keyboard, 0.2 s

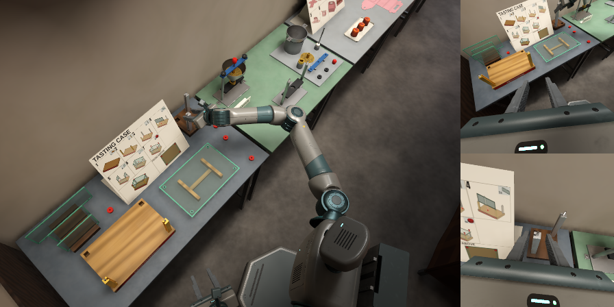R -121 1272 915, -58 64 50, 65 0 76, 45. L -26 1115 149, -31 71 64, 90 0 43, 45. Base. Camera 1437, 5 87 48, 100 -6 0

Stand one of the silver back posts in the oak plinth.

R> a6 f11 w5
